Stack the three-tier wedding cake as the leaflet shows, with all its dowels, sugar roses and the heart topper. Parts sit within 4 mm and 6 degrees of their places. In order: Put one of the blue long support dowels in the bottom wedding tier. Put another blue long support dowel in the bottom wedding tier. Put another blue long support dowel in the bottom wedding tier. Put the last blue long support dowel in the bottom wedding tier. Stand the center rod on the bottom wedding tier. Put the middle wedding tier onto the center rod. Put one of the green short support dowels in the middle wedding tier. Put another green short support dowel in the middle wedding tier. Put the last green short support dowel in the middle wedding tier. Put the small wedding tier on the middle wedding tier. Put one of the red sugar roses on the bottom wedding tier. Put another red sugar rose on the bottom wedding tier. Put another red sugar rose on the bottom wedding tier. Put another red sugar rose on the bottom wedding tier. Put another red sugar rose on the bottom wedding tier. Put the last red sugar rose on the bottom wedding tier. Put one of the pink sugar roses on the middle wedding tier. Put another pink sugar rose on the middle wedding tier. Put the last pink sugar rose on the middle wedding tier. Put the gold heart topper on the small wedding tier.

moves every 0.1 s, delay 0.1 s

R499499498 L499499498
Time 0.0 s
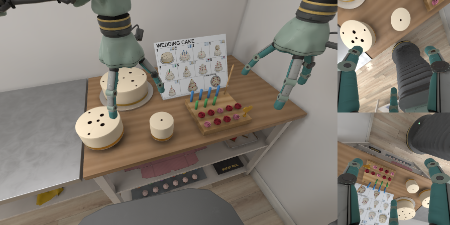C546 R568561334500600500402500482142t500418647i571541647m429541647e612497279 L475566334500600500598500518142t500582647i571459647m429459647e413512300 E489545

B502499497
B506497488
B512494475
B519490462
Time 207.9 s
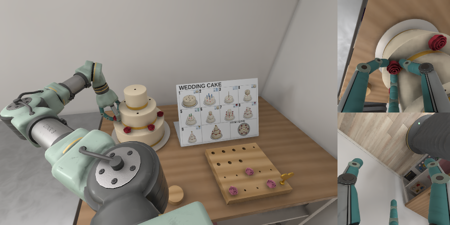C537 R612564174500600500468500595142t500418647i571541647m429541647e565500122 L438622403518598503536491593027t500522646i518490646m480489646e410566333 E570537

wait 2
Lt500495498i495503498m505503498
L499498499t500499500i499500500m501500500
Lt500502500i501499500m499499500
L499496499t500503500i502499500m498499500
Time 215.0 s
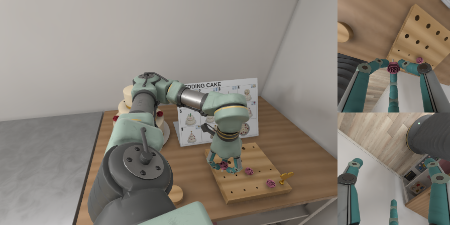C537 R611564174500600500468500595142t500418647i571541647m429541647e564500122 L545617334514599501543493590024t500519646i517490646m483490646e479565372 E570537

L457463539500506500500
L457462539500506500500e440471481
L456463539500506500500e446477478
L455463538500506500500
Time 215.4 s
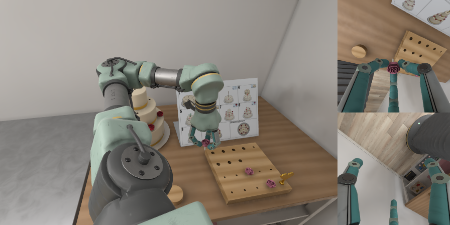C537 R611564174500600500468500595142t500418647i571541647m429541647e564500122 L531605348514599500550493586024t500519646i517490646m483490646e455552368 E570537

L454464537500506500500
L454464536500506500500
L453464536500506501500
L453464536501506501500
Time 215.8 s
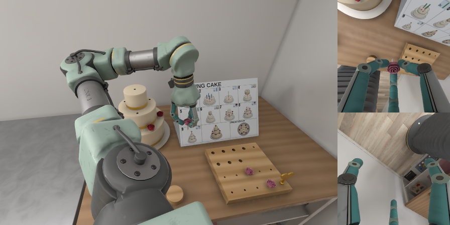C537 R612564174500600500468500595142t500418647i571541647m429541647e564500122 L514591364514599498556493582024t500519646i517490646m483490646e435543357 E570537

L453464536501506500500
L452465535501506500500e479478477
L451466535500506500500e484477479
L450468535500506500500e489475481
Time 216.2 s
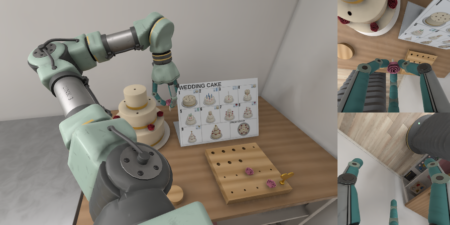C537 R612564174500600500468500595142t500418647i571541647m429541647e564500122 L499580376514599498561493579024t500519646i517490646m483490646e428537350 E570537

L450469536501506500500e494471483
L449471536501506501500e498472486
L448473536501506501500e502474490
L446478537501506501500
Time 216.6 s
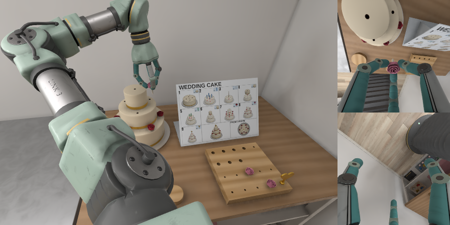C537 R612564174500600500468500595142t500418647i571541647m429541647e564500122 L482569389514599496567493574024t500519646i517490646m483490646e424528344 E570537

L445485538501506500500
L447495537501505500500i489508494
L451506534500505500500
L457520530500505501500
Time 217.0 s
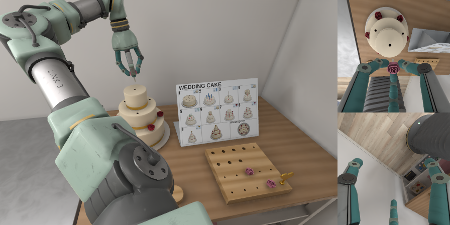C537 R612564174500600500468500595142t500418647i571541647m429541647e565500122 L462564405514599496572493569023t500519646i517490646m483490646e428521344 E570537

L464535525501505501500
L473548518501505501500e497531512
L482556512501505500500e492537509
L489554507501504500500e491536506
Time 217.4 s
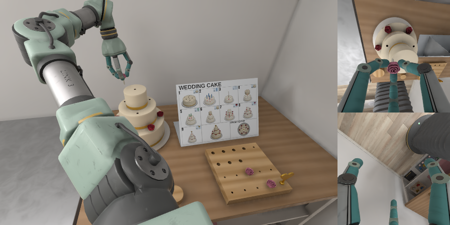C537 R612564174500600500468500595142t500418647i571541647m429541647e564500122 L450577413513599495576493565023t500519646i517490646m483490646e429529348 E570537

L494545503501503500500
L498530500
L500515498
hold
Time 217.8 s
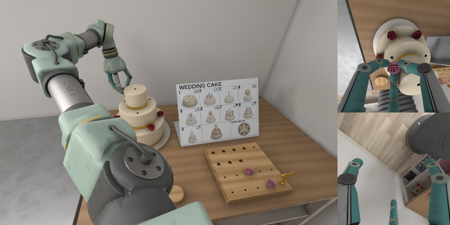C537 R612564174500600500468500595142t500418647i571541647m429541647e565500122 L448592415513599495578493562023t500519646i517490646m483490646e427537349 E570537

hold
hold
hold
L499499497
L500500495
